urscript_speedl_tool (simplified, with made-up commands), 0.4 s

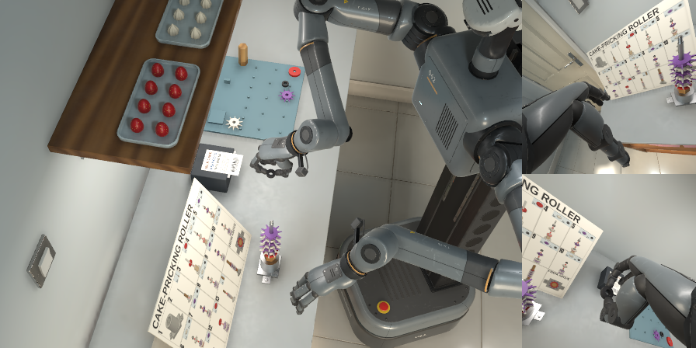R 40 1379 929, 0 100 -1, -93 0 37, 8, tips 17 28 107, 25 62 109, 6 45 63, -14 43 56. L 151 1389 600, -1 100 -1, 96 1 28, 96, tips 17 13 122, 29 -106 123, 6 -107 125, -18 -107 121. Base. Camera 2437, 1 83 56, 100 -1 0

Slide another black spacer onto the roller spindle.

right: speedl(in_tool([0.186, -0.103, -0.041, 0.00, 0.01, -0.19]), a=5)
right: rq_move(255)
right: set_thumb([0.000, 0.000, 0.000])
right: set_index([0.000, 0.000, 0.000])
right: set_middle([0.000, 0.000, 0.000])
right: set_ring([0.000, 0.000, 0.000])
left: speedl(in_tool([0.000, 0.000, 0.000, 0.00, 0.00, 0.00]), a=5)
left: rq_move(0)
left: set_thumb([0.000, 0.000, 0.000])
left: set_index([0.000, 0.000, 0.000])
left: set_middle([0.000, 0.000, 0.000])
left: set_ring([0.000, 0.000, 0.000])
set_base([0.000, 0.000, 0.000])
